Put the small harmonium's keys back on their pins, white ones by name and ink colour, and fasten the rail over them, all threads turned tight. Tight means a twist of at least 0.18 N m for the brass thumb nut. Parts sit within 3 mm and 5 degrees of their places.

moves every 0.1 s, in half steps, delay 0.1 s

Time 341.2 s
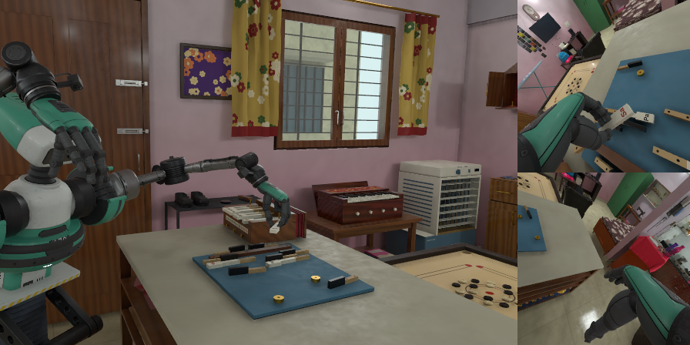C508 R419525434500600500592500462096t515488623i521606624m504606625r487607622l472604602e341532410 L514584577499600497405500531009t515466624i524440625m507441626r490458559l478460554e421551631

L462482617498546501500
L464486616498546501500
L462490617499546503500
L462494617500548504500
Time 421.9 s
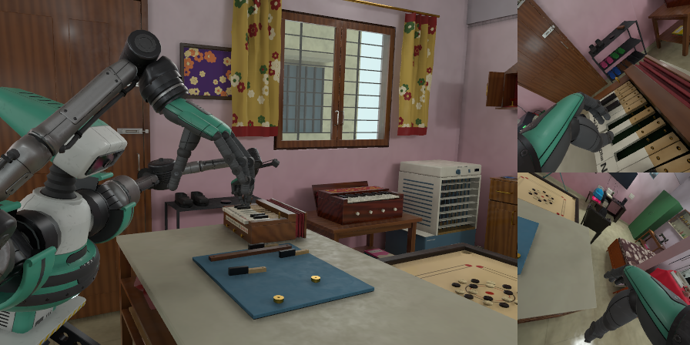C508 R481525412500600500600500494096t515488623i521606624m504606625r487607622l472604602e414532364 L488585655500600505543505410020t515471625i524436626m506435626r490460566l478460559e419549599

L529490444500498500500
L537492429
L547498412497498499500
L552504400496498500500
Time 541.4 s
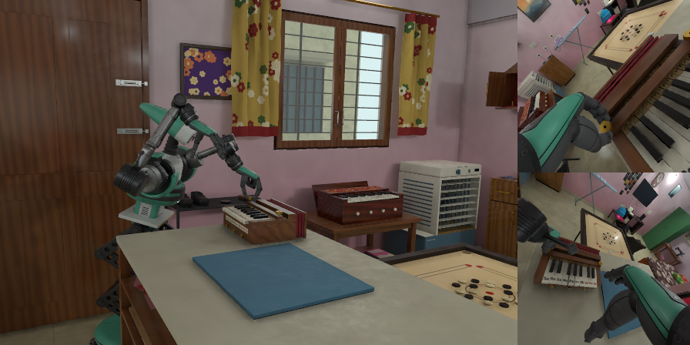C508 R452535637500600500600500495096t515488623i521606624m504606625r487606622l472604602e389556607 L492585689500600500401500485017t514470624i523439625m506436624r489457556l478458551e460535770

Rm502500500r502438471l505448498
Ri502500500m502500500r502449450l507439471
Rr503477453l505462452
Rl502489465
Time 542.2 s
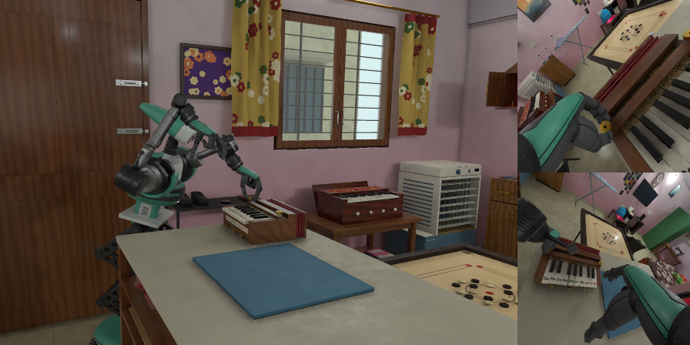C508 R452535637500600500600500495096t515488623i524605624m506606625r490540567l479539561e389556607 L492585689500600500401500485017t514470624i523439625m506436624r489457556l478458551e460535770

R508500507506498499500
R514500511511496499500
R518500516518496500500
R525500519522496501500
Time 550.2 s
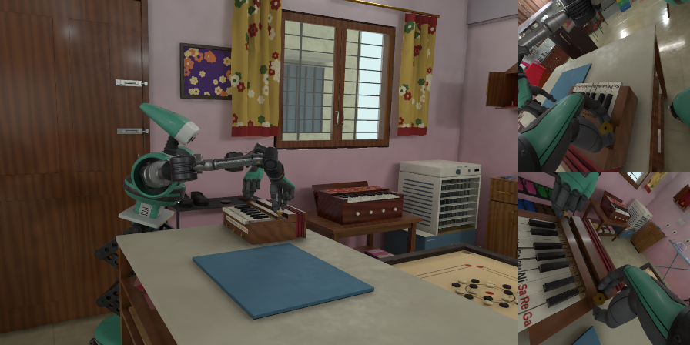C508 R520582628500600500546500589032t515523625i524571625m506570625r490540566l478539560e432547623 L491586690500600499536501593021t516473625i523438625m507435625r489457556l478458551e469558784

L498484501500496500500t499504499i500493500r501503503l500501501
L498464501500492500500r500502506l501502505
L500452500500470500500t499501500m499499500r500501504l500502504
L500454500500442500500r500500503l501501505e497458537
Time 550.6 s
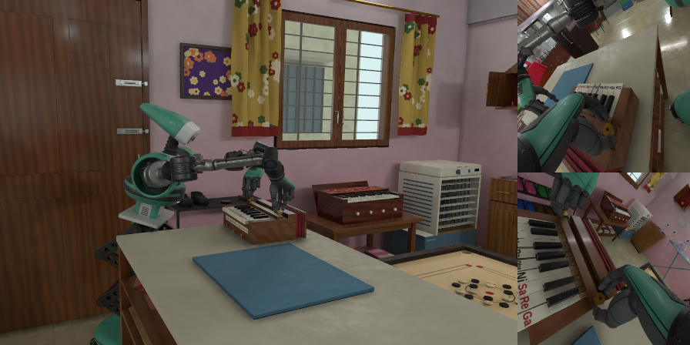C508 R520582628500600500546500589032t515523625i524571625m506570625r490540566l478539560e432547623 L491583690500600499534501594031t516477624i523431625m507431625r490460559l478459553e468556784

L499464503500420500500i501499501r500500502l501501504e494450549
L499478503500406500500r500500502l501501504e489442543
L500492500498400501500r500500502l500500502e485440529
L499500498498400501500m500499501r500500502l500500501e481434507
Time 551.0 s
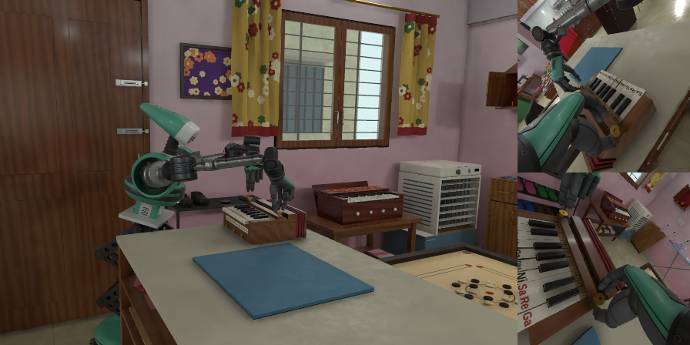C508 R520582628500600500546500589032t515523625i524571625m506570625r490540566l478539560e432547623 L491575690500600500481500598032t515477624i524430626m506430625r490460563l479461558e467546792

L499506498498398501500r500500502
L499508498500398500500
L501510497500398500500r500500501
L501512497500398500500e474460426
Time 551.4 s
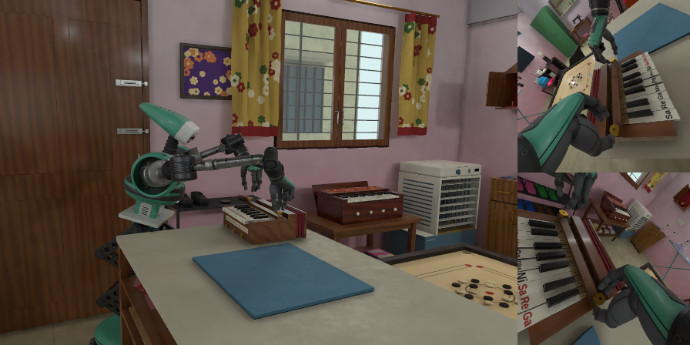C508 R520582628500600500546500589032t515523625i524571625m506570625r490540566l478539560e432547623 L491576690500600500421500561033t515477624i524430626m506429626r490460565l479461559e463534790

L500514500500398500500e480486416
L500514500500400500500e485510412
L497512499500412500500e483514417
L497512499500424500500e478510426
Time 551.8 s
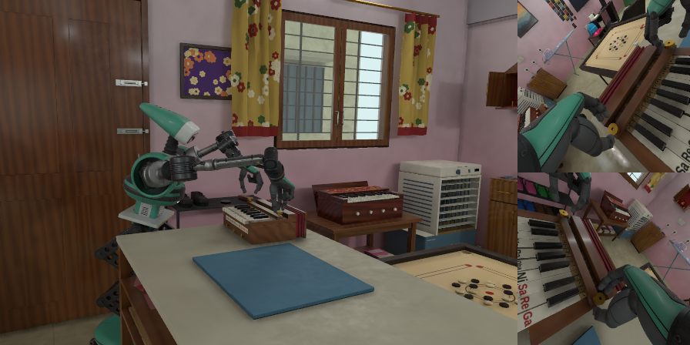C508 R520582628500600500546500589032t515523625i524571625m506570625r490540566l478539560e432547623 L492579690500600499400500492033t515477624i524430626m506429626r490460566l479461559e459530774

L497508499500442500500
L498506501501460502500
L498502501501478502500
hold
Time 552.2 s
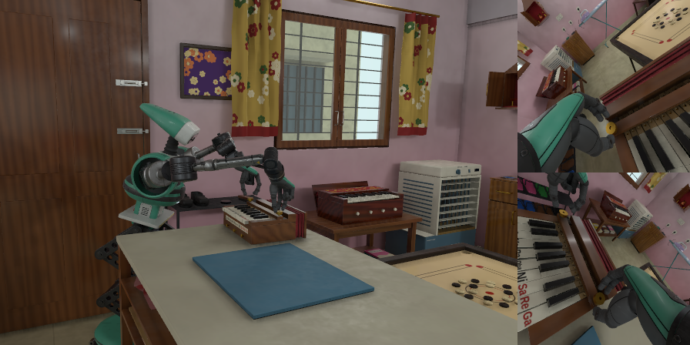C508 R520582628500600500546500589032t515523625i524571625m506570625r490540566l478539560e432547623 L492581690500600500413500451033t515477624i524430626m506429626r490460566l479461559e456533762

hold
hold
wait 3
R506496504 L501500502
R511494508 L501502502
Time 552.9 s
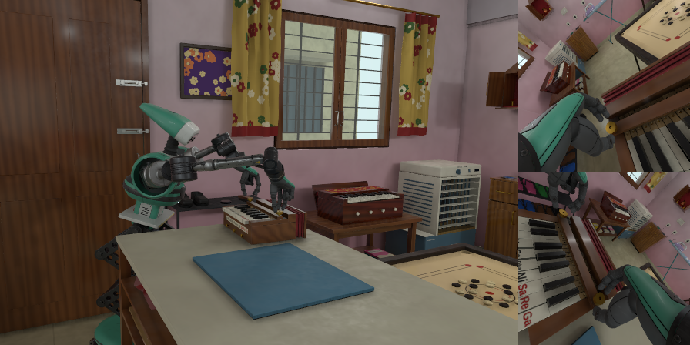C508 R520582628500600500546500589032t515523625i524571625m506570625r490540566l478539560e432547623 L492581689500600500415500448033t515477624i524430626m506429626r490460566l479461559e455533760

R508500507 L501506502
R504508503 L500510500
R499512498 L500514500
R499514498t500503500i500497500m500497500 L499516498t500498500i500505499m500504499
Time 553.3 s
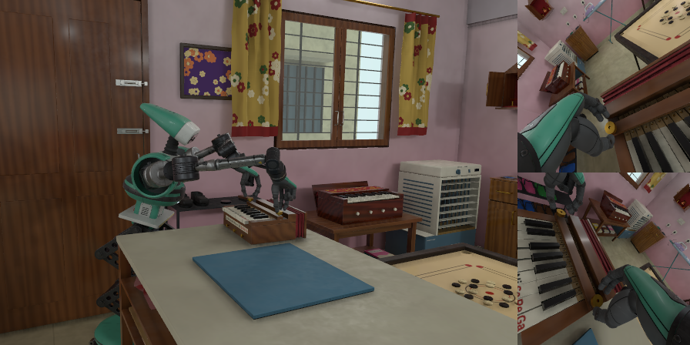C508 R521583629500600500546500589032t515523625i524571625m506570625r490540566l478539560e434547624 L492583690500600500415500448033t515477624i524430626m506429626r490460566l479461559e456534761

R500514500t500505500i500495500m500495500 L500514500t500496500i500507499m500506499
R499512503t500505500i500495500m500495500 L498512501m500505500
Rt500505500i500495500m500495500 Lt500496500i500504500m500504500
Rt500499500i500495500m500495500 Lt500497500i500504500m500499500
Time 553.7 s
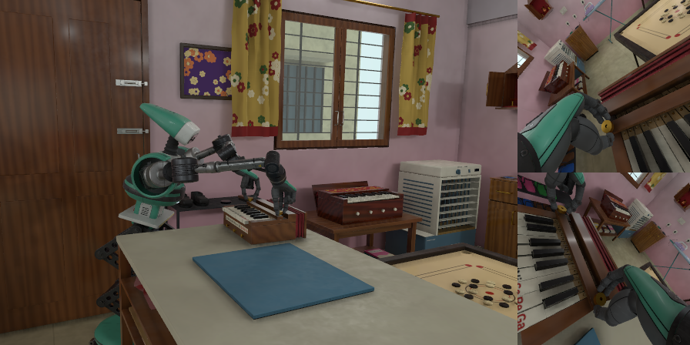C508 R521585629500600500546500589022t515527625i524565625m506564625r490540566l478539560e433548623 L492586690500600500415500448023t515473624i524436625m506435625r490460566l479461559e457535761

Rt500499500i500495500m500495500 Lt500497500i499499500m500499500
Rm500495500 Lt500496500i499498500
R500500500i499500500m500495500
Rt500505499i499497499m500499499 Lt499500500i500501500m500501500
R499500498500508500500t501511498i499495499m500497498r500500498l501500498 L500500500500506500500t500496499i500504499m500503499r500500499l500500499
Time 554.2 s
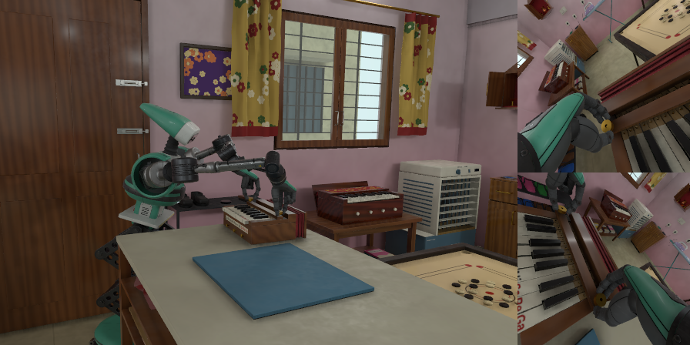C508 R521585629500600500546500589020t515525625i524562626m506559626r490540566l478539560e433548623 L492586690500600500415500448021t516470624i524435625m506434625r490460566l479461559e457535761

R496500497500542500500t501513497i499493498m500496497r500500497l501500497 L503500501500540500500r500500497l501500497
R495500498498580501500r500500497 L502500504500576500500t500494498i499504499m500503499
R496500500500600500500t502512497i499492498m500494498r500500497l501500497e412492453 L501498506500594500500t500493498m500503499r500500497l501499497e533512593
R496500502500604500500t503512497i499491497m500492497r500500497 L502498504500596500500t500490497i499503499m500503499r500500497
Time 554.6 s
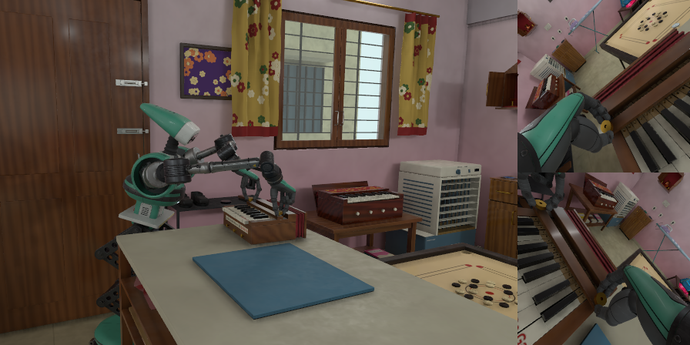C508 R521585628499600500570501572017t513529624i524562626m506561625r490540564l479539557e425549618 L492586690500600500404500473019t516470624i524437625m506435625r490460563l479461557e459534768

R496500502500602500500t504513497i498490497m499491497r500500497l500500498 L502498504500596500500t499489497i499505499m500504499l500500498
R496500502499602498500t505514496r500500497l500500498 L502498504499596498500t499488497r500500497l500500498
R496500502497602499500r500500497l500500498 L502498504499596498500t499487496i500506498l500500498
R499500503498608501500m500491496l500501498 L504498503500600500500t498487496m500504498r500499497l500499498e513542560
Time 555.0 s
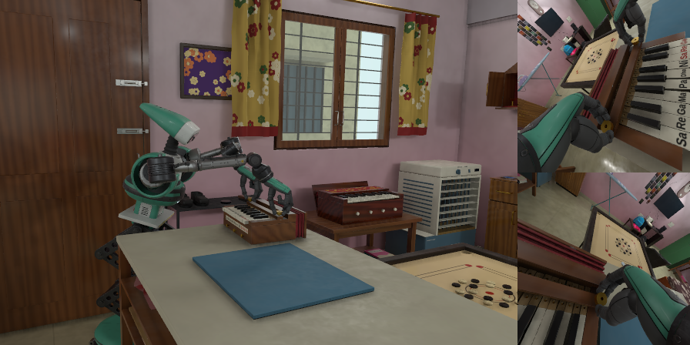C508 R521585628500600501600500506017t513529624i524562626m506560626r491540560l479539555e414547613 L492586690500600500409500541018t517470624i523437625m506436625r490460560l479460554e465540786

R499500503498614501500 L504498503500606500500l500499498e510542544
R499498503498614501500i498489496r499501498l500501499 L504498503500608500500i499505499
R499498503498612501500 L503498501498606501500r500499499l500499499e510554498
R499498503498616501500 L503498501498608501500
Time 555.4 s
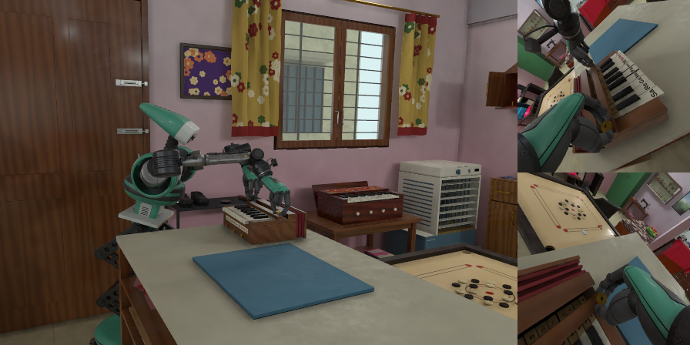C508 R521585628500600501567501426017t514529624i524562626m506560625r490540557l479540552e424539620 L491586690500600501470499595017t516469624i524437625m506436625r490459557l478459552e468552794

R499498503498620501500r500502499l500501499 L503498501498610501500
R500498504498592501500 L502498499498586501500r499499499
R500498504499544503500 L502498499498542501500
L499498498
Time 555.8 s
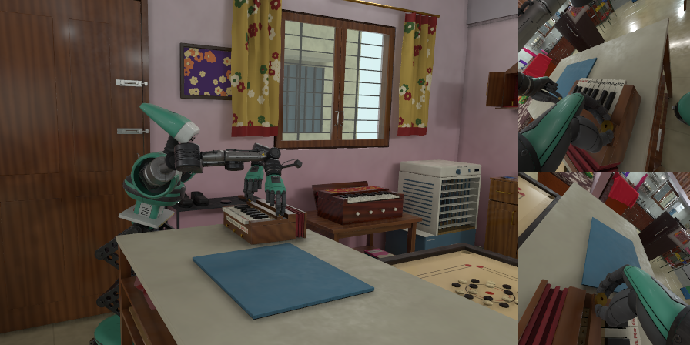C508 R521586628501600500503500400017t514529624i524561626m506560625r490542556l478541551e437537630 L492586690500600500534500594017t516469624i524437625m506436625r490458556l478458551e469558784

L499498498500502500500
hold
R502498504500500500500t504513497i498490497m500493497r500501500 Lt499489497r500499500
R502496504t502506499i499495499m500496499 Lt499495498i500502499m500502499
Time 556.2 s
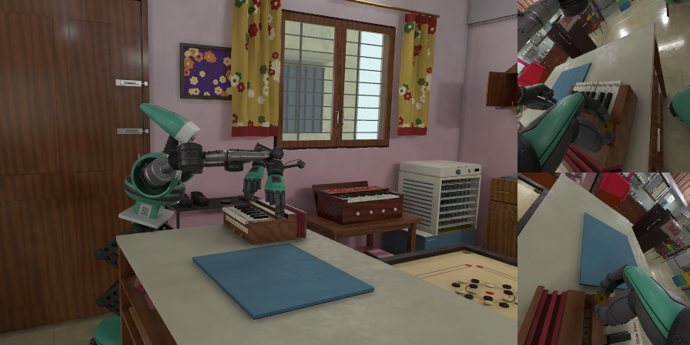C508 R520586628500600500501500400017t514529624i524561626m506560625r490543556l478541551e437537631 L492586690500600500536500593017t516469624i524437625m506436625r490457556l478458551e469558784

Rt500500499i500501500m499500500r500499500 L501496497t500500499i500499500m500499500r500501500
R504496505500470500500t500499500m500501500r500499500e480492485 L503496496500470500500t500501500r500501500e499486522
R504496503500422500500t500499500i500501500m500501500 L501496497500426500500t500501500i500498500m500498500
R499496503502392499500t500498500i500502499m501502499 L500496500500398500500t499501500i500498500m500497500
R497498504502386499500t501497500i500504500m500502499e419530436 L498500501498394501500t500502500i500497500m500497500e492446548
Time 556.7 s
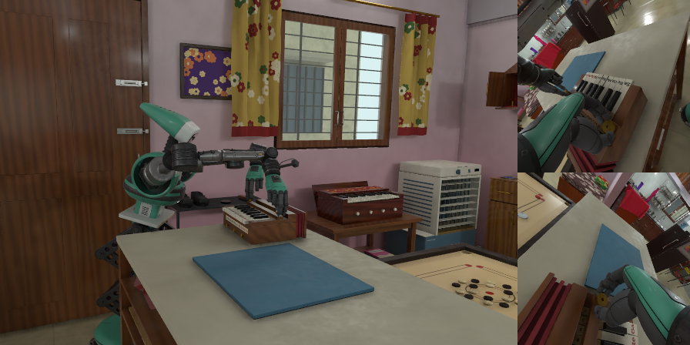C508 R521585628500600500536500407021t513527624i524563626m505563626r490542556l478541551e432537626 L492585690500600501503499600022t516472624i524435625m506434625r490458556l478458551e469555789

R501498502500386500500t501497500i500506500m500507499r500498502l501498502 L500500500497394499500m500499500
R501500502500386500500t501499500m501507499r500499506l501498505 L500500500497394499500
R497500499502388499500m501504500l500498505 L500498500498394501500t500501500i500499500r500501502l500501501
R496500497502392499500r500500503e472526482 L499498498498398501500t499501500i500499500m500499500r500502503l500501504e482446447
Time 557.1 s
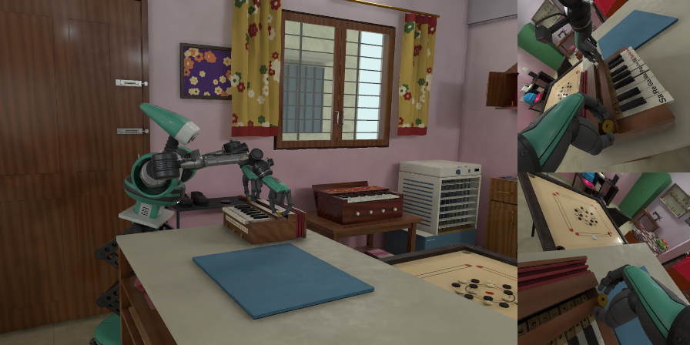C508 R521585629499600500593501464030t514524624i524569626m506570625r490540560l479539555e417544615 L492586690500600500433500574026t516474624i524433625m506432625r490458556l478459551e466543794

R498500496502396499500m500499500r500500502l500500502 L499498498500400500500r500501506l500501503
R499498498502400499500m500499500r500500502l501500502 L500498500500402500500t499501500i500499500r500500504l501502503
R499500498503400501500r500500502 L498500501500404500500r500500502l501502503e486498418
R502500499503396501500t501504500i500494499m500496500r500500503l500500502 L498500501500402500500t500496500i500505500m500504500r500500504l501501505
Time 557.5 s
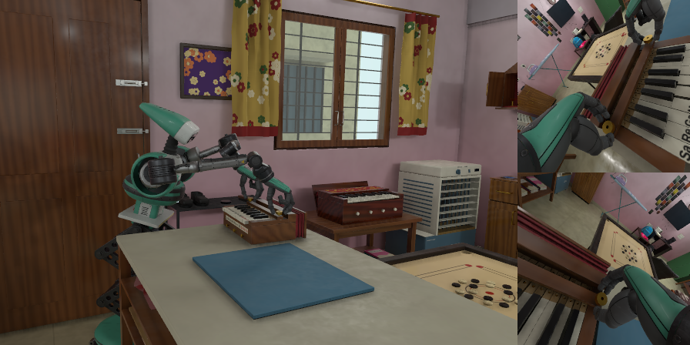C508 R520585628499600500589501545030t514524624i524570626m506569625r490540564l479539558e417549614 L492585690501600499400501504028t515475624i524431625m506431625r490460562l478461556e462535777

R502502499502388499500m500495500 L498502501499396503500t500497500i500505500r500500504
R500502500502406499500t500504500i499495500m500495500 L496502500501410502500t500497500i500505500
R499500503502448499500t500503500i499496500m500495500 L496502500501450502500t501502500i500505500m500504500
R499500503500504500500t500498500i500501500m500495500 L498502501501504502500i500505500
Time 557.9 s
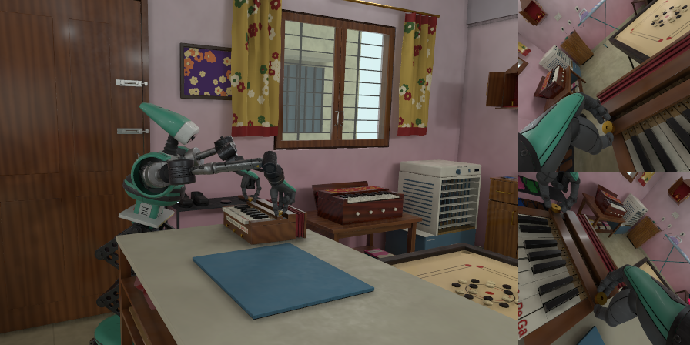C508 R521585628500600501548499587021t515528624i524564625m506564625r490540566l478539560e430550621 L492585690501600499414500450022t514473624i524437625m506435625r490460566l479461560e459537764

R498500501496564502500m500498500 L498500501501560502500i499505500m500504500
R498500501496600502500t500506499i500498500r500500499 L498500501503592501500t500497500i499501500m500499500
R496498502499608498500t501512498i499494499m499496498r500500497l501501498e446500470 L498498501502600499500t500492499i499503499m500501500r500500498l500499498e526496592
R498498501501604497500t501515496i499492498m499493497e440496475 L497500499500598500500t501488498i499505498m500503499r500500497l501500497
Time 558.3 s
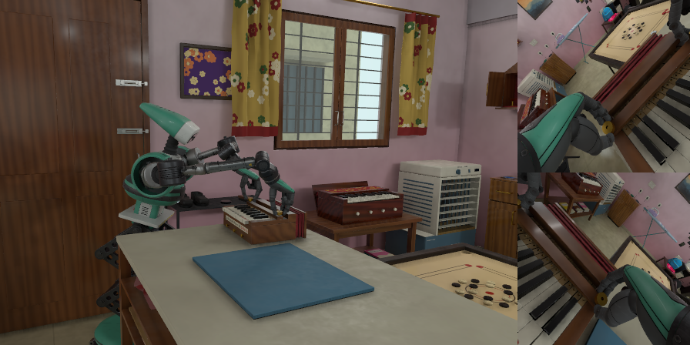C508 R521586629499600500583501556020t515528624i524563625m507563626r490541565l478539559e422550616 L492586690500600500400500492021t515474624i524438626m506438625r490460566l479461560e462537771

R500498500498602496500r500500497l501501497 L499500498500596500500t501488497i499508497m500505498r500500497l501500497
R501498502499602498500t502513496i499493498m500491496r500500497 L500500500500594500500t501490497m500503498r500500497l501500497
R501498502499606498500l500500498e506476508 L498500501500598500500t501493498i499507498m500501499r500500497
R501498502500610500500r500500497l500500498 L497498499501604502500t501492498m499502499r500500497l500500498
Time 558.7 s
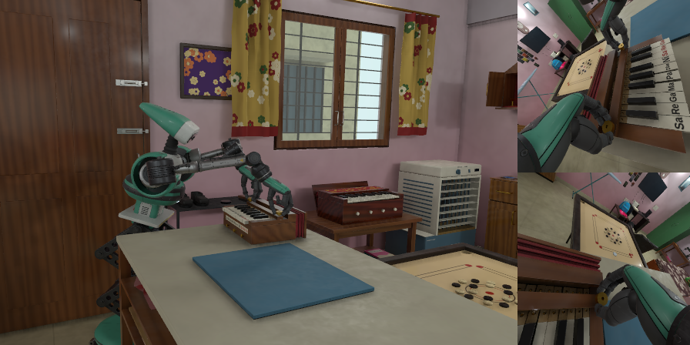C508 R521586629499600500599501486017t515530624i524561625m506563625r490541562l479540556e414549613 L492586690500600500418500558018t515471624i524438626m507439624r490460562l479461556e465540788

R501496502500614500500l500500498 L498498501501606502500t502490498i499508497m499503499r500500497l500500498e511552528
R500496500498614501500r500500497l500501498 L500500500500606500500t502489497i498509497m500504499l500499498
R500496500498614501500 L498500501500606500500r500499497l500499498
R500498500498618501500r499501498l500501498e588472569 L498500501500610500500t502487497i498511497m500505499l500499498
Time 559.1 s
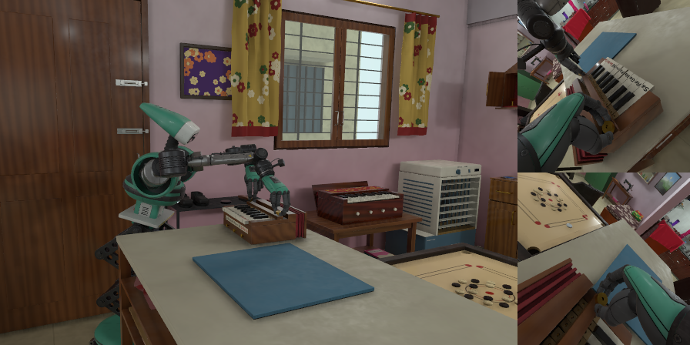C508 R521586628500600501558501418018t514529624i524561625m506563625r491540558l479541553e423542618 L492586690500600500481500598017t515471624i524438626m506439624r490460559l479460553e468551794

R501496502498606501500t501509498i499497499m500495498r500501499l500500499 L498500501500600500500t501492498i499507498m500503499r500500499l500500499
R499494503498564501500t501502500i500499500m500499500r500500501l500500501 L498498501498560501500t500498500i500502500m500501500r500501501l500500501
R499494503499508503500t501500500i500501500m500501500 L498498501499508498500t500501500i500499500m500499500
R499494503501446502500t501499500i500502500m500501500e462500467 L499496503501448497500t500501500i500498500m500498500r500500501e502482546
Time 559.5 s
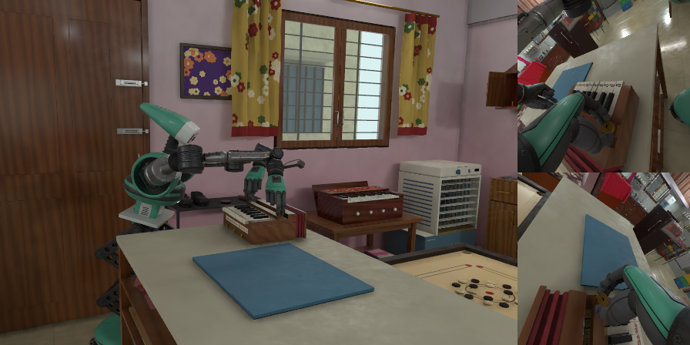C508 R521585628500600500505500400020t514528624i524561625m506564626r490541558l478541553e437539630 L492586690500600500533501594019t515473624i524437626m506439625r490460558l478460553e468558784

R497496504501402502500t501498500i500503500m500502500 L499498503500406500500t500502500m500497500
R495498503503386501500t500498500i500503500m500502500 L498498501498394501500t500502500i500498500m500497500
R496500500502386499500t500497500i500503500m500503500e422534442 L499498498499394498500t500502500i500497499m500497499
R497502499502386499500t500499500i500502500m500502499 L500498500499394498500t500501500
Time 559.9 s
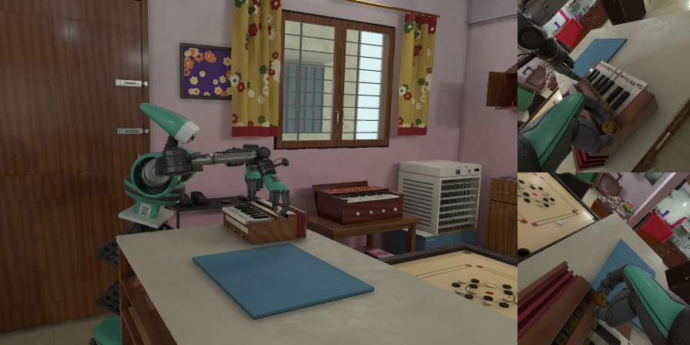C508 R521585629499600500564501423025t514526624i524565625m506566626r490541559l478541554e426541620 L492585690500600500473500596024t515474624i524435626m506435625r490460559l478460553e468553793

R498502501502384499500i500503500m500502499r500499501l500499501 L500498500497392499500i500497500m500498500r500500501l500501501e484432481
R498500501502388499500r500499504l500500502 L500500500498396501500m500498501r500500502l501501504
R499498498502394499500t501500500i500502500m500501500l500500502e485516492 L500500500498400501500m500498501
R501500497502398499500r500500504l500500502 L500498500500402500500r500499504l500500504
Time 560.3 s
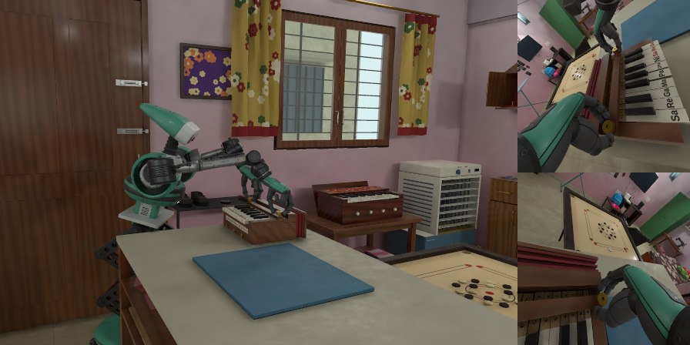C508 R521585629499600500600501494028t514525624i524568625m506569625r490540561l478541555e415548613 L492586690500600500414500552028t515475624i524432626m506432625r490460560l479461556e465540790

R501498497502398499500r500501503 L498498501500404500500r500500504l500500502
R499500498502396499500t500503500i500497500m500497500r500500503l501498504 L497500499500404500500t500497500i500505499m500503500r500500505l500500502e476484412
R500500500502392499500t500505500i500496500m500496500e574512536 L497502499501398502500t500496500i500506499m500505500
R501500502502394499500i500496500m500496500 L497500499501400502500t500496500i500505500e468506404
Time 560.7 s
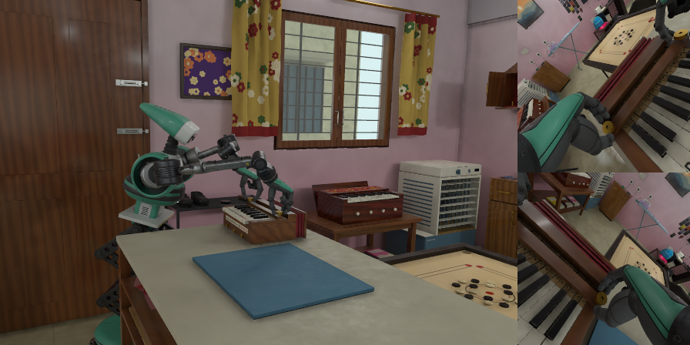C508 R521585628500600499578501563025t515527624i524567625m506567625r490540565l479539559e420549615 L492585690500600499401500484025t515474624i524434625m506433625r490460565l479461559e462535775

R501506502503430501500t500504500i500496500m500496500 L496504502501434502500t500496500i500504500m500505500
R501498502502480499500t500498500i500496500m500501500 L498500501500482500500t501501500i500499500m500505500
R498498501498542501500t499499500i500496500m500502500 L498502501502540499500m500505500
R498498501496590502500t499505499i500499500m500498500 L500500500503584501500t501496499i500502499m500501499e522488571
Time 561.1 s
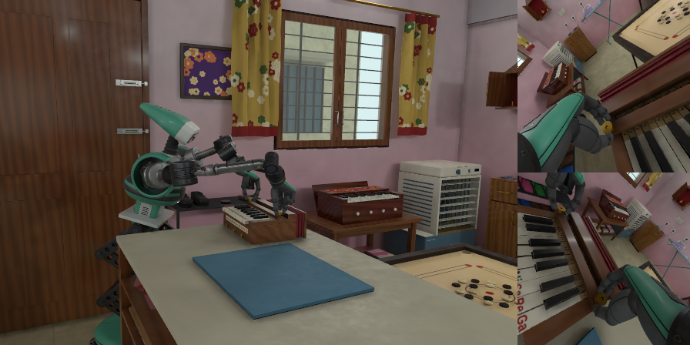C508 R521586629500600501551499586021t516527625i524563625m506565625r490540566l479539560e432551622 L492586690500600499412500452021t514473624i524437625m506438626r490460566l479461559e458536762

R498500501498610501500t500511498i499497499m500494499r500501498l500501498 L497500499501600502500t500489498i499505499m500502498r500500498l500500499
R500500500499608498500t501515496i499495498m499492498r500500497l501500497 L497500499500602500500t500486497i499506499m500503498r500500497l501500497
R503500501501606497500i499494498m499492497l501500497e453492485 L500500500500600500500i499507499m500505498e525518590
R501500502501606497500t502514496i499493498m500492497r500500497l501500497 L502498499500600500500t500491498i499506499m500504499r500500497l501499497
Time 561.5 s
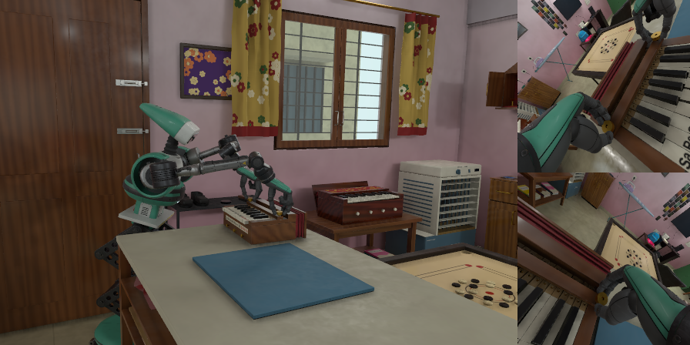C508 R521586629499600500596501528018t515530624i524562625m506564625r491540564l479539557e417551613 L492586690500600500402500522018t515470624i524437625m506438625r491460564l479461557e463536779

R500498500500608500500r500500497 L500500500500600500500t500489497i499507498m500505498r500500497
R502498499500612500500r500500497l500500498 L500500500500604500500t500490497l500500498
R503498501498614501500r499500497l500500498e549464530 L500500500500606500500t500491497i499506498m500504498r499500497l500500498e514556533
R502498499498614501500 L500500500500606500500t500490497l500500498
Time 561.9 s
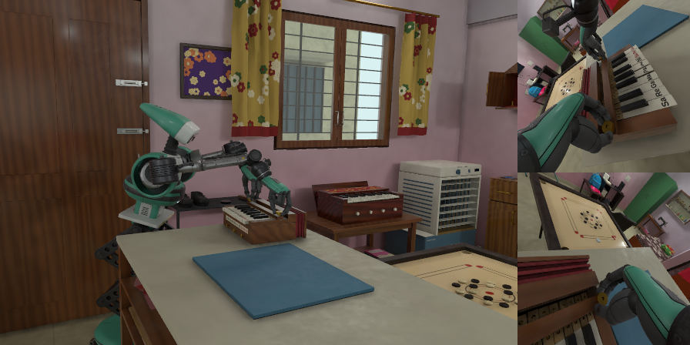C508 R521586629500600501588500452017t514530624i524561625m507564625r491540560l479539554e416548614 L492586690500600500443500582017t514471624i524438625m506439625r491460561l479460554e467544793

R502498499498614501500t503514496r500501498l500501498 L500500500500606500500t501488497i499507498m500505498r500499497l500499498
R502498499498618501500e586472566 L500500500502608499500t501486497l500499498
R500498500499614503500 L498500501500606500500m500506498r500499498
R498498501499574503500r499501499l500501499 L498500501500570500500i498508498r500499498l500499499
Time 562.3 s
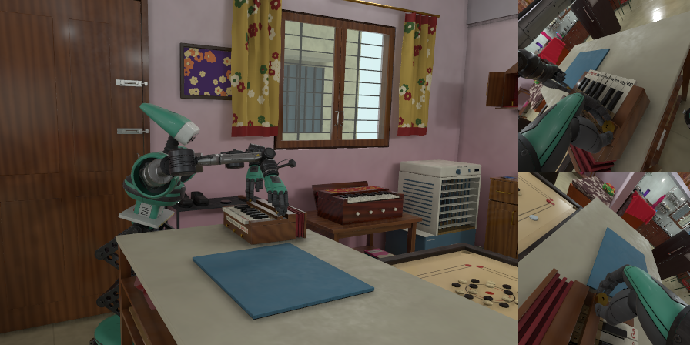C508 R521586629501600500524500403017t514530624i524561625m507564625r491540558l479540552e431541623 L492586690500600500515500599017t514470624i524438625m506439625r490459558l479459552e469555790

R498498501499530503500 L497500499500528500500
Lt500489497i498507498m500505498r499499499
Rt504515496m499492497r500501499l500501499 L498500501t500491497i499506498m500503498r499498499
Rt503510498i499497499m499494498 Lt501489497m500504498
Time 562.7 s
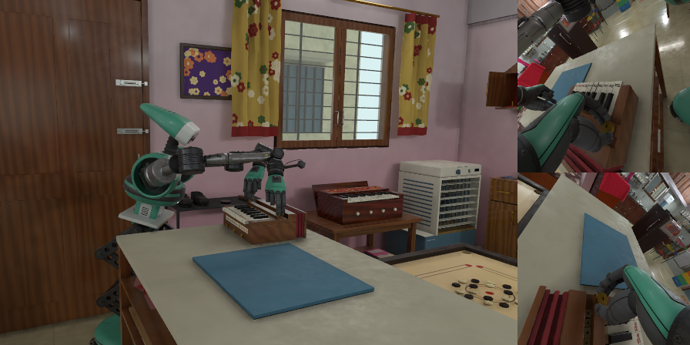C508 R521586628500600500501500400017t514530624i524561625m507564625r490541557l478541552e438541630 L492586690500600500536500593017t514471624i524438626m507439625r490458556l478458551e469558783

Rr500501499 Lt501490497i499505498
R498496501i499496499r500502499 Lm500504499
L499500503t501491498
R498496501
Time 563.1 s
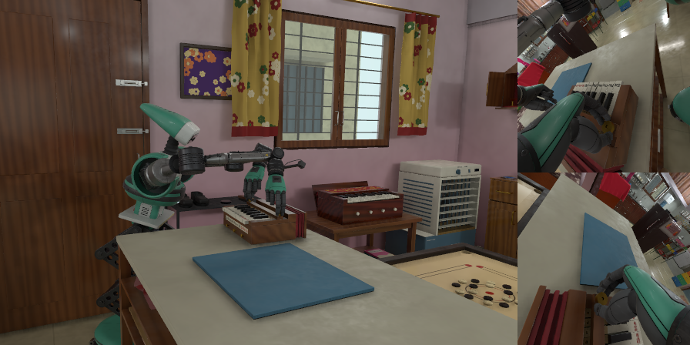C508 R521586629500600500502500400018t515530625i524562625m506564626r490543556l478542551e438541630 L492586690500600500536500593018t514471624i524437625m507438625r490457556l478458551e469558783

hold
Lt501490497i499507498
Lt501488497m499505498
R498496501t501505499i499498499m500497499 Lt500494499i500504499m500503499
R498494501t499500500i500499500m500499500 L499498503t500501500i499500500m501500500
R498494501500474500500t500499500i500501500m500501500e479494483 L499496503500476500500i500499500m501499500e500488524
R498496501502426499500t500499500i500502500m500502500 L499498503500430500500t500502500i500498500m500498500
